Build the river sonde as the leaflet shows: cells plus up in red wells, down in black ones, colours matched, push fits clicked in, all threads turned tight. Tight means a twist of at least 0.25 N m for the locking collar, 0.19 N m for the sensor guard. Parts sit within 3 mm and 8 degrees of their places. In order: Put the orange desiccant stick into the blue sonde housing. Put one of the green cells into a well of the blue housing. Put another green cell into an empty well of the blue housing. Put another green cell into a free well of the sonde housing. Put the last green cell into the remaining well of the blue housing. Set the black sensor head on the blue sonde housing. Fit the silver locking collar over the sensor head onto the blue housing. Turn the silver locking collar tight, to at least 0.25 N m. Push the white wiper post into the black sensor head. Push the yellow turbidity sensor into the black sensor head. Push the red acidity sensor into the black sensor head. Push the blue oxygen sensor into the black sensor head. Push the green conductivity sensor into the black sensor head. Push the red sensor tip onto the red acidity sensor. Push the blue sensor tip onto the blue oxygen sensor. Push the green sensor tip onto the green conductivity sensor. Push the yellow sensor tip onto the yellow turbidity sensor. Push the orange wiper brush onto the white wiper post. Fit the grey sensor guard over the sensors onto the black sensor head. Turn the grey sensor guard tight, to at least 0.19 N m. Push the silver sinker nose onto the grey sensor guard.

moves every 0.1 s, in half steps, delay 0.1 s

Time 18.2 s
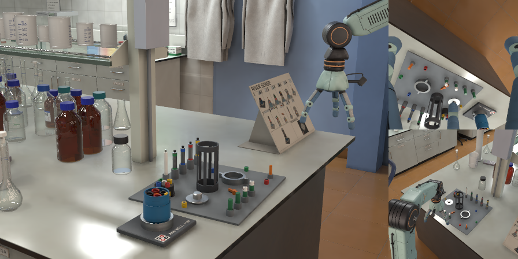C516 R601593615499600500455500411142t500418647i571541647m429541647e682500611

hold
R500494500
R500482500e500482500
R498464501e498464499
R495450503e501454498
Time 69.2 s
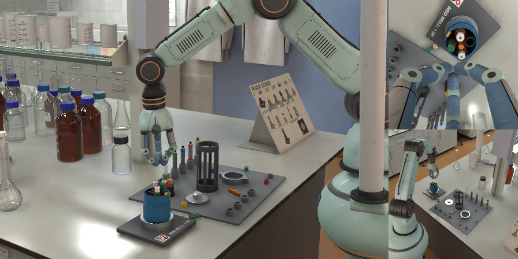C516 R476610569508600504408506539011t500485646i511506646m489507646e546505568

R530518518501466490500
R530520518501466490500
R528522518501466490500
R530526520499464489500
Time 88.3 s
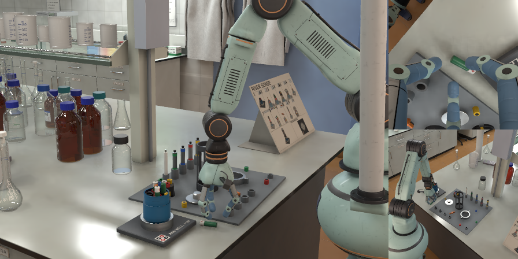C516 R513648569500600500403500523039t500473647i524514647m476514646e546505571

hold
R500486500
R498472501500498500500
R498460501500492500500
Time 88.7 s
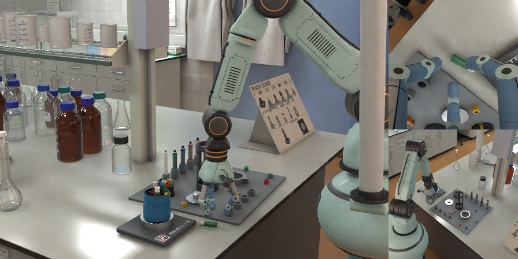C516 R513645569500600500403500523039t500473647i524513647m476514646e546504571

R495456503500486500500
R491462504500478500500
R490476506500472500500
R488488507500468500500
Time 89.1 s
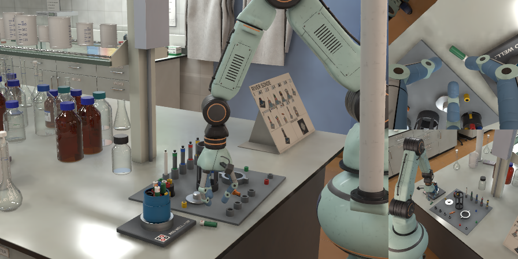C516 R512637570500600500401500510039t500473647i524513647m476514646e552499571

R488498507500468500500
R488508505500468500500
R489520503500470500500
R491534504500476500500
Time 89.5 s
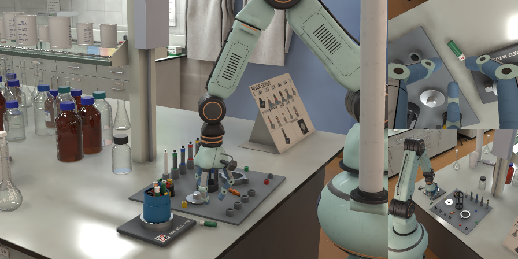C516 R509638571500600500401500486039t500473647i524513647m476514646e552499572

R495544505500482500500
R498540501500490500500
R500530500
R500516500
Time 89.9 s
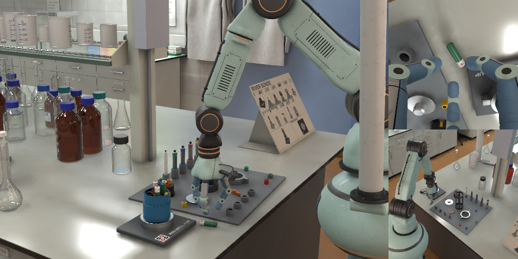C516 R508646572500600500403500475039t500473647i524513647m476514646e546505573

hold
R500500500
hold
R500502500
R500510500
R498518499
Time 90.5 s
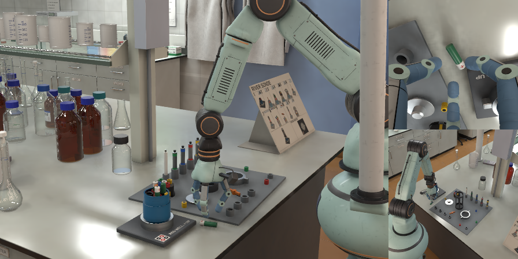C516 R508647572500600500403500475039t500473647i524513647m476514646e545506573

R498522499
R500520500
R501520498502500501500
R500520500
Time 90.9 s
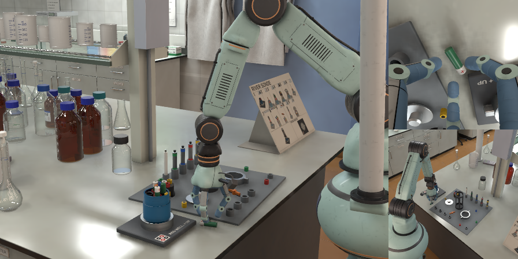C516 R508651572500600500403500475039t500473647i524513647m476514646e542509573

R500520500
R500520500
R500516500
R500512500
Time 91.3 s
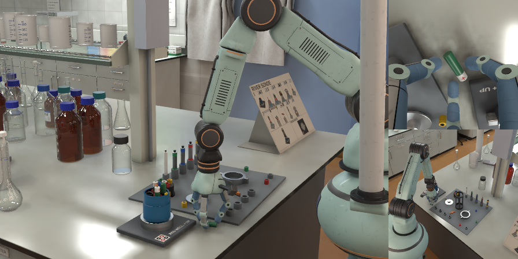C516 R508656572500600501403500475039t500473647i524513647m476514646e539513573

hold
Rt500505500i496498500m504498500
hold
Rt500505500
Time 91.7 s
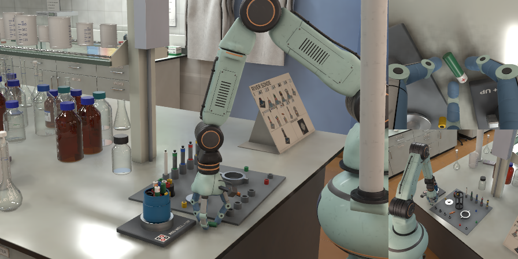C516 R508656572500600501403500475038t500474647i524513646m476514646e539513573

Rt500505500i497498501m503498501
Rt500505500i497498501m503498501
Rt500505500i497498501m503498501
Rt500505500i496499500m504498500
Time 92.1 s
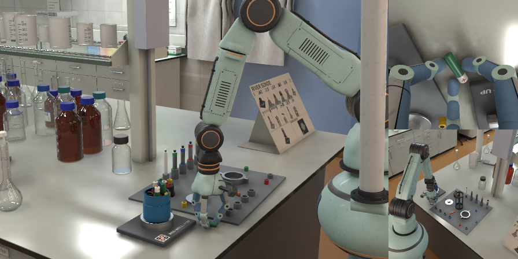C516 R508656572500600501403500475028t500479647i520510646m480511647e539513573

Rt500505500i495499500m505498500
Rt500505500i495498500m505498500
Rt500503500i500501500m504498500
Rt500499500m505498500
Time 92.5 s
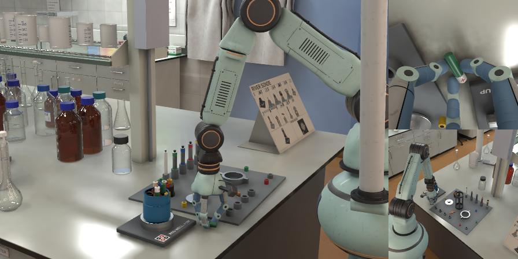C516 R508656572500600501403500475020t500484647i517510647m484509647e539513573

R500510500m505497500
hold
Rm505498500
Rm505498500
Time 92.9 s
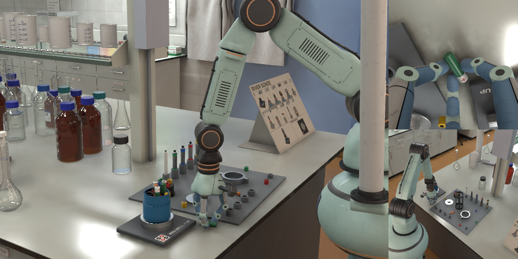C516 R508656572500600501403500475018t500484647i518510646m487507647e539513573

Rt500501500i499500500m501500500
Rt500504498i495498498m505498497
Rt500507497i491495496m508496495
Rt500508496i489494495m511495494
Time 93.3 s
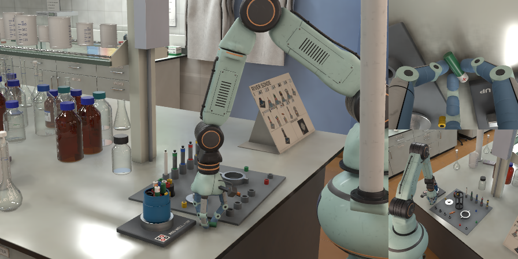C516 R508656572499600501403500475016t500485646i518510646m489506646e539513573

hold
Rt500505498m508499496
hold
Rm508501497
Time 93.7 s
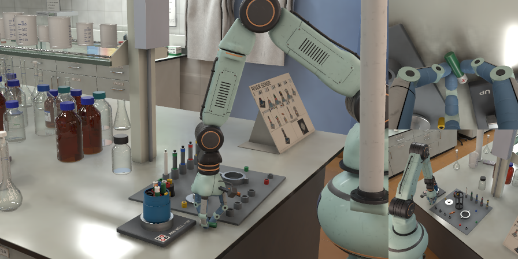C516 R508657571499600500403500475010t500489644i516510645m492501644e539513573

hold
hold
R501500502i490493496
R501496502m508502497
R502492501
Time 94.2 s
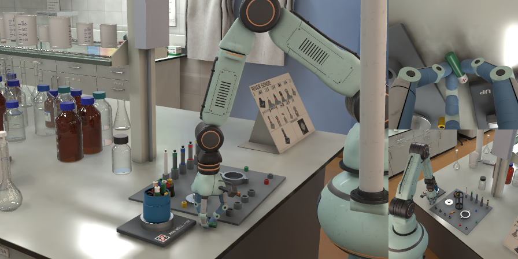C516 R508656572500600500403500475010t500489645i517510646m492502644e539513573

R500486500i488492494
R500482500
R500480500i489494495m507498496
R500478500
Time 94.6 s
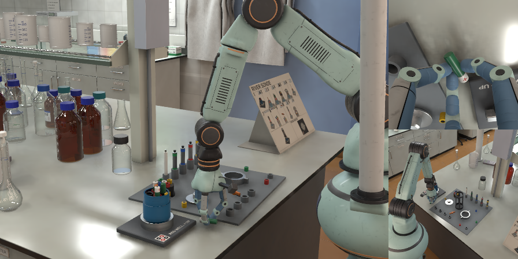C516 R508653572500600501403500475010t500489644i517510646m493503644e540511573

R501480498
R500488500m507499497
R500496500
hold
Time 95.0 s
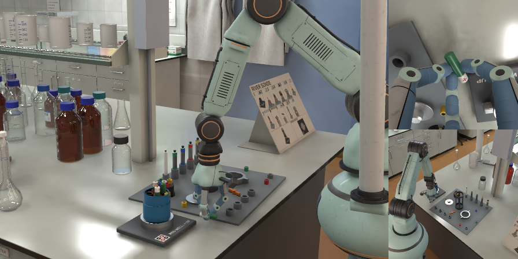C516 R508650572500600501403500475010t500489644i517510646m493502644e543508572

Ri489493495
R500498500
R500486500500502500500
R499472502500508500500m507500497
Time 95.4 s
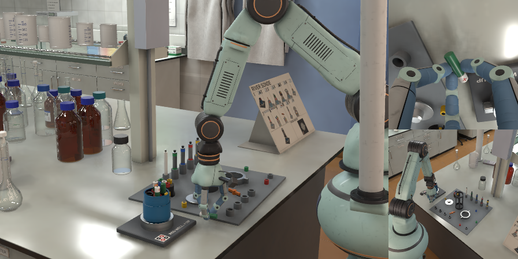C516 R508649572500600501403500475010t500489644i517510646m493502644e543508572

R501466504500518500500
R502468507500528500500
R502474509500532500500
R500482508500534500500
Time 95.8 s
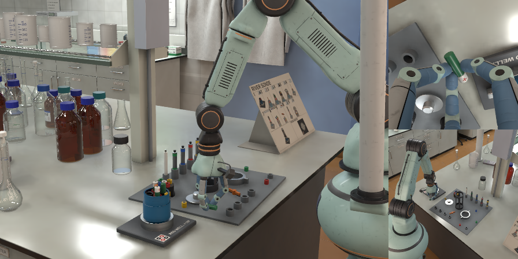C516 R508642573500600501400500491010t500489644i517510646m493502644e547503573

R500488508500536500500
R502490509500536500500
R502494509500536500500
R502496509500536500500
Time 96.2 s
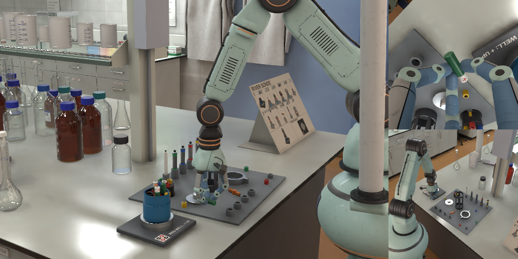C516 R509640575500600500402500517010t500489644i517510646m493502644e550501573

R502496509500536500500
R502498509500536500500
R500498508500538500500
R499500510500536500500m507501497
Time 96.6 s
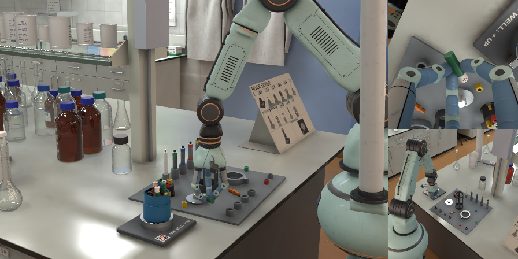C516 R509639577500600500410500544010t500489644i517510646m493502644e550501575

R501500511500536500500
R502502509500536500500i489492494
R502502509500538500500
R502504509500536500500
